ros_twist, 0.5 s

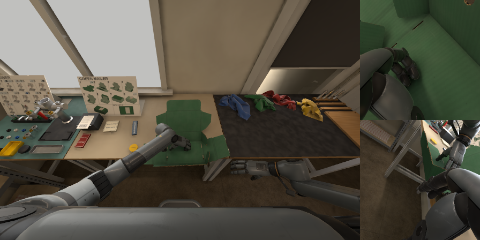R 291 -339 864, 6 17 -98, 26 95 18, 96, tips 24 -7 124, 29 107 123, 6 109 125, -18 109 120. L 459 4 806, 0 12 -99, -6 99 12, 78, tips 18 12 122, 27 -81 104, 6 -84 109, -16 -79 105. Base. Head 0 52. Camera 122 0 1548, 62 0 -79, 0 -100 0

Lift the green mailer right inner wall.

right_twist: {linear: {x: 0.101, y: 0.052, z: 0.085}, angular: {x: -0.17, y: 0.03, z: 0.32}}
right_gripper: {position: 0.096}
right_thumb: {thumb_x: -0.003, thumb_y: 0.001, thumb_z: -0.001}
right_index: {index_x: 0.000, index_y: 0.000, index_z: 0.000}
right_middle: {middle_x: 0.000, middle_y: 0.000, middle_z: 0.000}
right_ring: {ring_x: 0.000, ring_y: 0.000, ring_z: 0.000}
left_twist: {linear: {x: -0.013, y: 0.049, z: 0.111}, angular: {x: 0.18, y: 0.02, z: 0.08}}
left_gripper: {position: 0.081}
left_thumb: {thumb_x: -0.001, thumb_y: 0.021, thumb_z: -0.005}
left_index: {index_x: 0.000, index_y: 0.000, index_z: 0.000}
left_middle: {middle_x: 0.000, middle_y: 0.000, middle_z: 0.000}
left_ring: {ring_x: 0.000, ring_y: 0.000, ring_z: 0.000}
cmd_vel: {linear: {x: 0.000, y: 0.000}, angular: {z: 0.000}}
head: {pan: 0.00, tilt: 0.00}
